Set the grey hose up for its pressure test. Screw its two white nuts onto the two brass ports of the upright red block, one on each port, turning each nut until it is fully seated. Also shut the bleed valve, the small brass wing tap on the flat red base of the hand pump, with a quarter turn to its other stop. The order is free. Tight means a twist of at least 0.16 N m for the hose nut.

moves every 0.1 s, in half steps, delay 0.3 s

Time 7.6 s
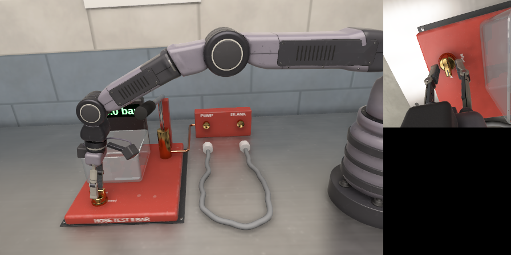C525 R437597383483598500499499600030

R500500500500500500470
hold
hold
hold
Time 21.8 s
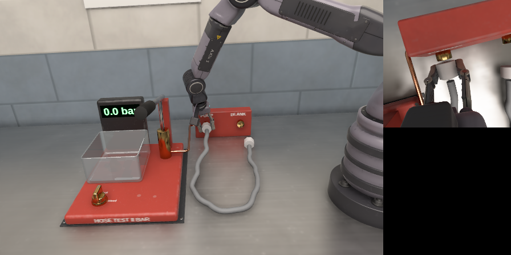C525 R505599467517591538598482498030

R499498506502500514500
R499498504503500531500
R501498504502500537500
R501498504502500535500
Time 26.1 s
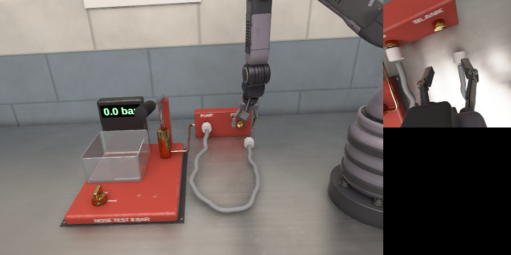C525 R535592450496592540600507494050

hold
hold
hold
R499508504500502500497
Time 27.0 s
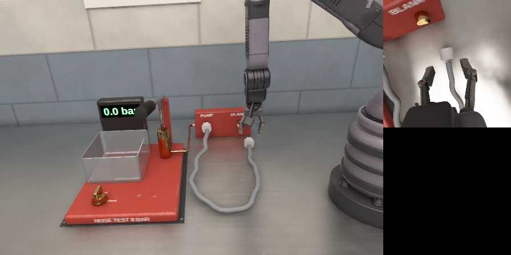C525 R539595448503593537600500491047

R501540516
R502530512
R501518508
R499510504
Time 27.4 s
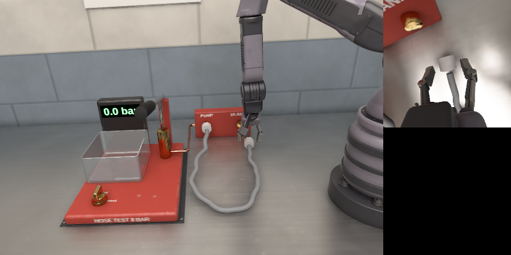C525 R539605452506593537599500485047

R500506502
hold
hold
R500498500500500500460
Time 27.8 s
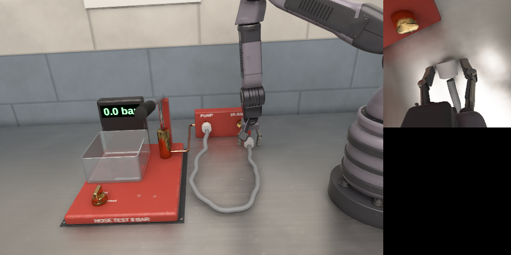C525 R539609453506593537599500485047

R500498500500500500460
R500500500500500500460
R500500500500500500460
R500500500500500500465
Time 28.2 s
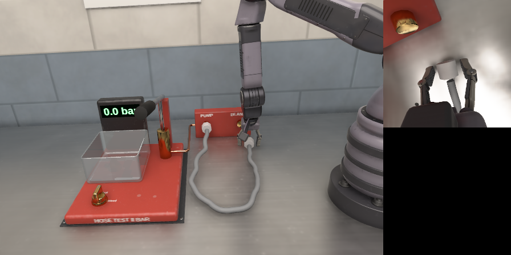C525 R539609454505593537599500485045

hold
hold
hold
hold
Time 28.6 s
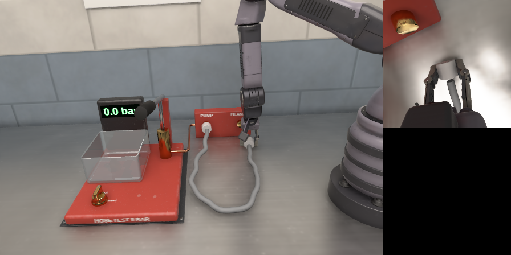C525 R539609454506593537599500485031

hold
R500492500
R500484500500500498500
R498476500499498492500
R496474499499496484500
R494478499498496475500
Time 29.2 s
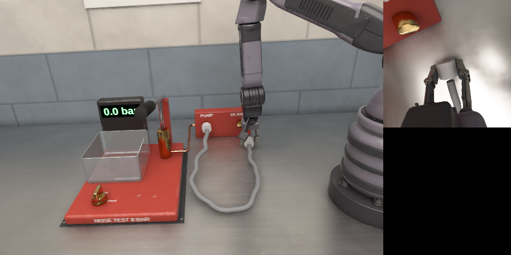C525 R539608454506593537599500485030

R492488497497496469500
R492492497498494465500
R492492497498494463500
R493492495496494461500
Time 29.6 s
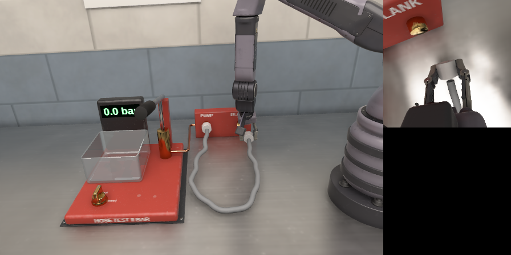C525 R538603454517592536598487487030

R491494494496494461500
R490494496496492463500
R490492496496492463500
R492492497496494463500
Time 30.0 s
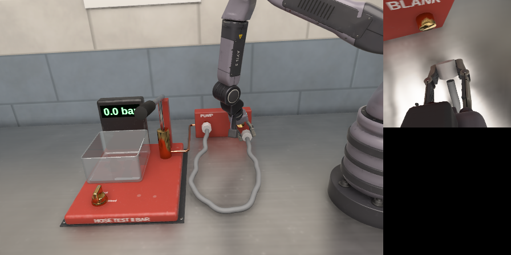C525 R536602453539585536592461492030

R492494497498494465500
R494496497498496473500
R496496497499498484500
R498498500499498492500
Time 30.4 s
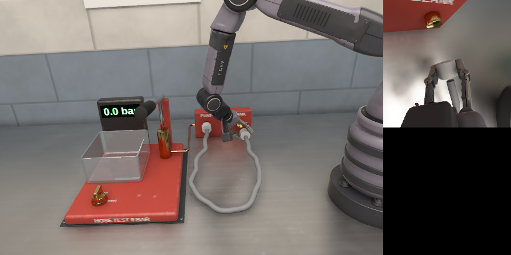C525 R534600452559572536578438498030

hold
hold
R499500506
R500500514
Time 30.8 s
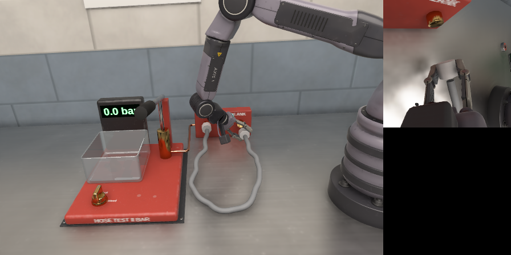C525 R534600452566566537571429500030

R499500528
R500498538
R501498541498500500500
R500500538
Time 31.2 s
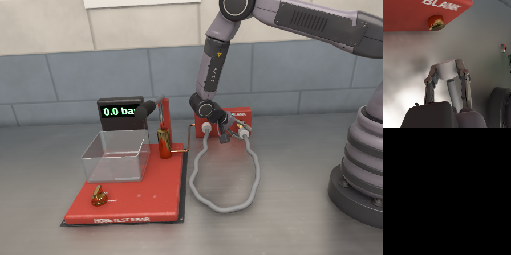C525 R534600454566566537571429500030

R499500530
R500500522
R500500514
R499500508
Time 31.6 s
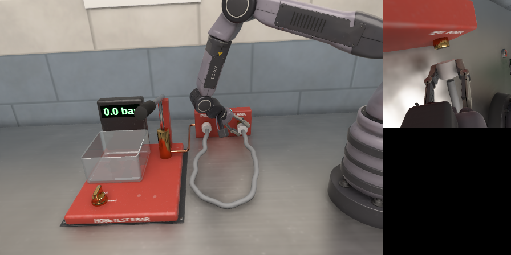C525 R534600462566566536571429500030

R499500506
R501500506
R501500504
R499500504
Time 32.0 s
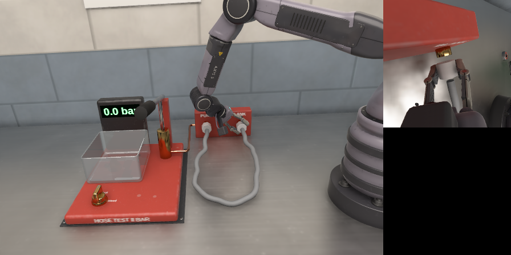C525 R534600465566566537571429500030

R499500504
R499500504
R497500504500500500500
R497500506
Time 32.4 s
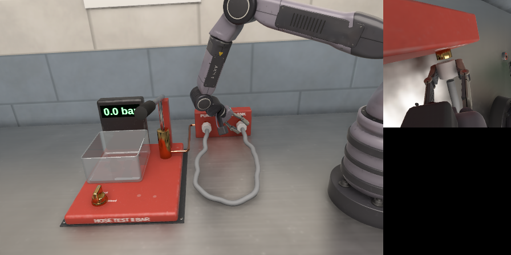C525 R534600466566566536571429500030

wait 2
R499500504499500516500
R500498502499500530500
R502498502500498535500
R502498502500500535500
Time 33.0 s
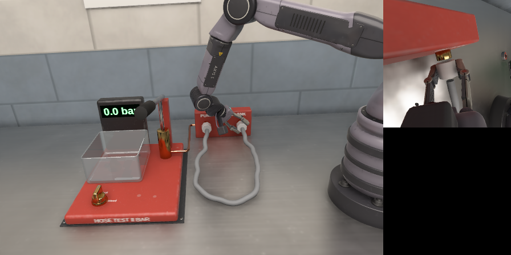C525 R534600466566566536570429500030

R502498502500500536500
R501498504500498536500
R501498504500500536500
R501498504500500536500
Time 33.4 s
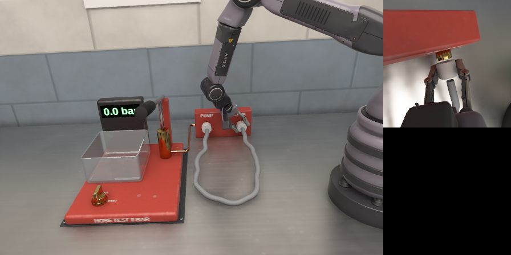C525 R534599466547581536587450499030

R501498504500498536500
R501498504500498536500
R501498504500500535500
R501498504501500531500
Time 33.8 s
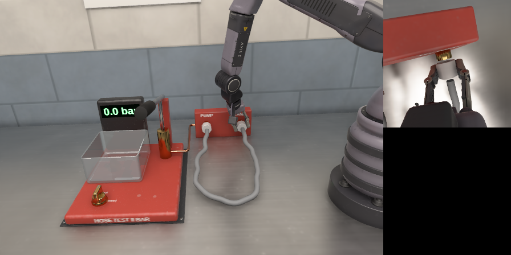C525 R534599466527589536596471499030

R499500504500500522500
hold
hold
hold
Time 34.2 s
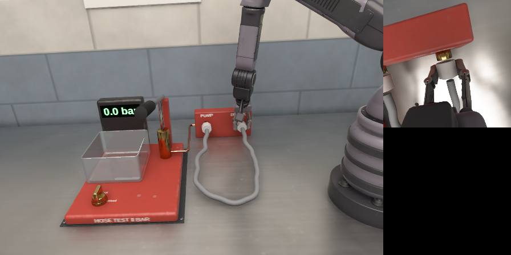C525 R535599466503593536600497500030

R499500504500500502516
hold
hold
hold
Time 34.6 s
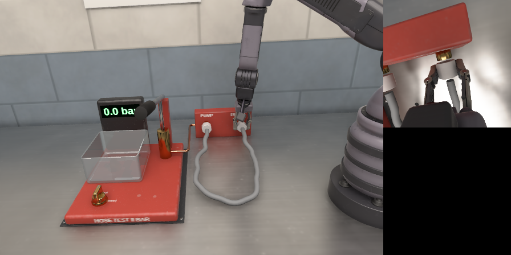C525 R535599466501593536600500500030

hold
hold
hold
hold
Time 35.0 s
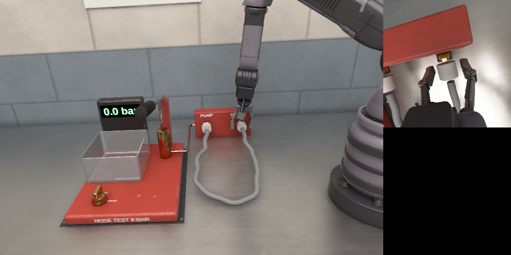C525 R535599466500593536600500500046

R500490500
R500478502
R493464503502500498500
R483458505503500496497
R461466504503500492500
R439480502502500490500
